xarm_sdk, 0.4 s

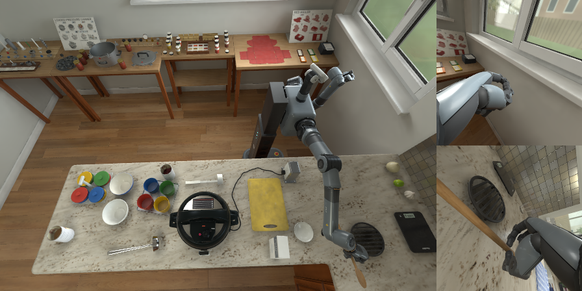R 196 -902 78, 3 -42 -91, 100 -6 7, 1, tips 17 32 108, 25 54 109, 6 44 67, -13 42 60. L 500 220 235, 69 -32 -65, -42 -91 0, 0, tips 35 -77 94, 30 -110 120, 6 -40 64, -13 -37 59. Base. Camera -486 -918 1272, -1 51 -86, 100 -1 -1
right.set_servo_cartesian([196.2, -901.6, 78.2, 175.9, 24.4, 84.8])
right.set_gripper_position(5)
right.move_thumb(17.2, 32.3, 107.7)
right.move_index(24.6, 54.3, 108.7)
right.move_middle(5.6, 44.4, 66.8)
right.move_ring(-13.4, 41.5, 59.8)
left.set_servo_cartesian([499.9, 220.4, 234.6, 179.7, -49.4, -24.8])
left.set_gripper_position(0)
left.move_thumb(35.0, -77.4, 94.1)
left.move_index(29.5, -109.9, 120.4)
left.move_middle(5.6, -40.2, 64.4)
left.move_ring(-13.0, -37.3, 59.4)
base.move(0.0, 0.0, 0.0)

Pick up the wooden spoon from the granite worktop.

right.set_servo_cartesian([196.4, -902.2, 121.1, 175.9, 24.4, 84.9])
right.set_gripper_position(1)
right.move_thumb(17.8, 34.8, 107.1)
right.move_index(24.6, 52.2, 107.6)
right.move_middle(5.6, 43.9, 66.1)
right.move_ring(-13.5, 41.5, 59.9)
left.set_servo_cartesian([499.4, 220.6, 278.2, 179.8, -49.4, -24.8])
left.move_thumb(35.1, -77.3, 94.0)
left.move_index(29.6, -110.0, 120.3)
left.move_ring(-13.1, -37.3, 59.3)
